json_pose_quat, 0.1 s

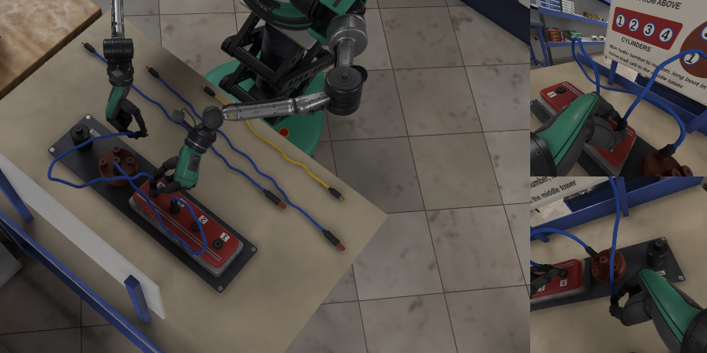R 680 7 85, -8 75 -66, 81 -34 -48, 3, tips 17 35 124, 16 60 126, 7 45 63, -10 43 56, -22 42 51. L 775 151 118, 59 -50 -64, -64 -77 0, 4, tips 14 -34 124, 15 -60 126, 7 -45 62, -10 -43 56, -22 -42 50. Base. Camera 1173 629 1559, -37 -18 -91, -61 78 10
{"right": {"position": [0.680, 0.007, 0.085], "rotation": [0.381, -0.803, -0.430, -0.157], "gripper": 0.003, "thumb": [0.017, 0.035, 0.124], "index": [0.016, 0.060, 0.126], "middle": [0.007, 0.045, 0.063], "ring": [-0.010, 0.043, 0.056], "little": [-0.022, 0.042, 0.051]}, "left": {"position": [0.775, 0.151, 0.118], "rotation": [0.147, 0.851, -0.309, 0.399], "gripper": 0.004, "thumb": [0.014, -0.034, 0.124], "index": [0.015, -0.060, 0.126], "middle": [0.007, -0.045, 0.062], "ring": [-0.010, -0.043, 0.056], "little": [-0.022, -0.042, 0.050]}, "base": [0.000, 0.000, 0.000]}

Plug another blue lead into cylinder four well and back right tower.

{"right": {"position": [0.681, 0.007, 0.084], "gripper": 0.000, "thumb": [0.017, 0.049, 0.119], "index": [0.018, 0.043, 0.120], "little": [-0.021, 0.042, 0.051]}, "left": {"position": [0.776, 0.151, 0.105], "rotation": [0.148, 0.852, -0.309, 0.396], "gripper": 0.000, "thumb": [0.017, -0.061, 0.113], "index": [0.021, -0.031, 0.113], "middle": [0.007, -0.045, 0.063]}}
